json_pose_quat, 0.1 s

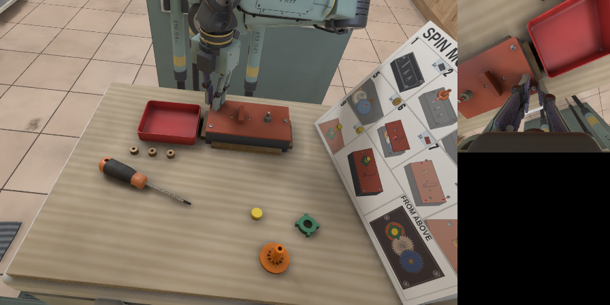R 523 60 79, 0 0 -100, -35 -93 0, 14. Base. Camera 1032 135 516, -63 -3 -78, -14 99 7
{"arm": {"position": [0.523, 0.060, 0.079], "rotation": [0.001, 0.984, -0.180, 0.000], "gripper": 0.014}, "base": [0.000, 0.000, 0.000]}

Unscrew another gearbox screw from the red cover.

{"arm": {"rotation": [0.000, 0.983, -0.183, -0.001]}}
